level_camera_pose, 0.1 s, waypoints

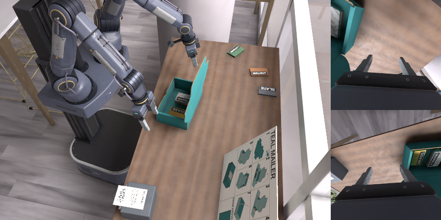R -106 970 706, 24 97 -9, 37 0 93, 80. L 98 995 1102, 22 97 7, -10 -5 99, 77. Base. Camera 1112, -4 79 61, 100 5 0
R473742427524597491537500593080 L525749525522597507490495599077 B500500500

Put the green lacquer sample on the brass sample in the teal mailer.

R473742426524597491537500593080 L540751536526596512474495597077
